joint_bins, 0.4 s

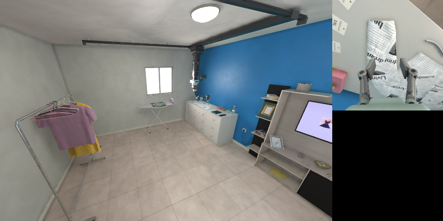R joints 8 15 91 0 -106 -41, 427 -57 945, 0 0 -100, -55 83 0, 62. Torso joints 419. Base. Camera -1728 -2541 1938, 32 88 -36, 94 -34 -2

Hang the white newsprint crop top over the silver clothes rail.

140 121 120 128 143 59 165 128 128 128 128
